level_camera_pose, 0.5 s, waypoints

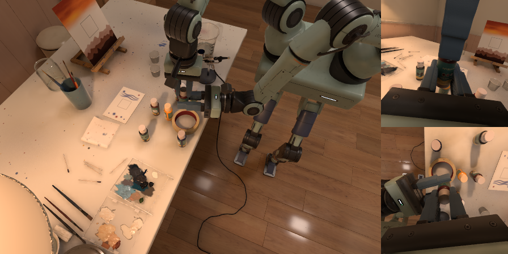R -20 534 442, -2 100 1, -99 -2 12, 22. L -28 581 442, -100 0 5, 5 0 100, 28. Camera 713, 0 86 51, 100 0 0
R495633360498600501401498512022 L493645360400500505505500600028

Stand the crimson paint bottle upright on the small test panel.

R495633360497600495401498512037 L493645360400500504504500600021
